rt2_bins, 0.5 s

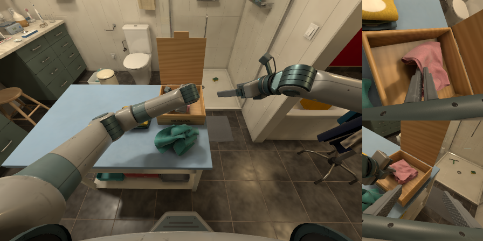R 635 -222 248, 67 37 -64, 49 -87 0, 104. L 727 20 82, 61 22 -76, 79 -19 58, 6. Base. Head 0 50. Camera 133 -2 638, 64 0 -77, 0 -100 0

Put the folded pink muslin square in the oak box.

0 128 128 128 128 128 128 48 120 110 117 129 136 131 243 128 128 128 128 128
